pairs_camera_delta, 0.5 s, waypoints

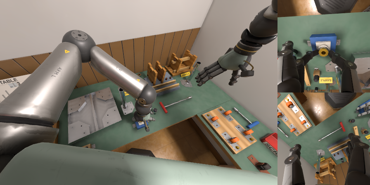R 363 -53 438, 0 61 79, -99 -9 7, 126, tips 0 -75 145, 23 74 147, 0 74 147, -23 74 147. L 15 179 612, -3 52 86, -97 19 -14, 24, tips 0 21 145, 23 -86 141, 0 -20 147, -23 -86 141. Base. Camera 658, 0 -61 -79

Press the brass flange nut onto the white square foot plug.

R: position x=+0 y=+0 z=+0 rotation rx=+0.0 ry=+0.0 rz=+0.0 | L: position x=+2 y=-5 z=-9 grip=+12 thumb thumb_x=+0 thumb_y=+6 thumb_z=+0 index index_x=+0 index_y=-8 index_z=-5 middle middle_x=+0 middle_y=-6 middle_z=+0 ring ring_x=+0 ring_y=-8 ring_z=-5 | base forward=+0 left=+0 turn_left=+0.0
